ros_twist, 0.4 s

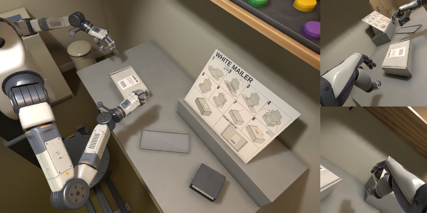R 473 -250 172, 78 10 -62, 61 8 79, 47, tips 15 16 124, 24 78 126, 7 78 125, -10 41 66, -21 39 59. L 499 174 185, 20 -28 -94, -55 77 -34, 47, tips 15 -16 124, 23 -78 125, 6 -78 125, -10 -40 66, -22 -39 59. Base. Camera 187 -801 997, 33 46 -82, 82 -58 0

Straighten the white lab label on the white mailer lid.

right_twist: {linear: {x: -0.002, y: 0.001, z: 0.000}, angular: {x: 0.00, y: 0.00, z: 0.00}}
right_gripper: {position: 0.047}
right_thumb: {thumb_x: 0.000, thumb_y: 0.000, thumb_z: 0.000}
right_index: {index_x: 0.000, index_y: 0.000, index_z: 0.000}
right_middle: {middle_x: 0.000, middle_y: 0.000, middle_z: 0.000}
right_ring: {ring_x: 0.000, ring_y: 0.000, ring_z: 0.000}
right_little: {little_x: 0.000, little_y: 0.000, little_z: 0.000}
left_twist: {linear: {x: 0.001, y: -0.025, z: -0.007}, angular: {x: 0.03, y: 0.01, z: -0.05}}
left_gripper: {position: 0.047}
left_thumb: {thumb_x: 0.000, thumb_y: 0.000, thumb_z: 0.000}
left_index: {index_x: 0.000, index_y: 0.000, index_z: 0.000}
left_middle: {middle_x: 0.000, middle_y: 0.000, middle_z: 0.000}
left_ring: {ring_x: 0.000, ring_y: 0.000, ring_z: 0.000}
left_little: {little_x: 0.000, little_y: 0.000, little_z: 0.000}
cmd_vel: {linear: {x: 0.000, y: 0.000}, angular: {z: 0.000}}
